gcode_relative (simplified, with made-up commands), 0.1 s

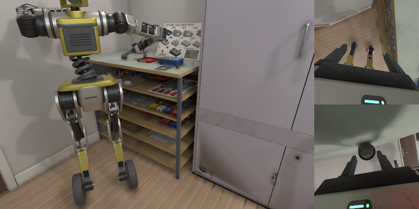R 478 -330 894, 30 85 -44, -94 34 0, 59. L 403 -2 1003, 0 0 -100, 0 -100 0, 110. Base. Camera -1120 -3 1156, 86 -31 -41, -35 -93 -3

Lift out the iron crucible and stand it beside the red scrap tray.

T1 G91 G1 X-2.2 Y-7.2 Z9.8 A-3.1 B1.1 C-0.1 S59.3
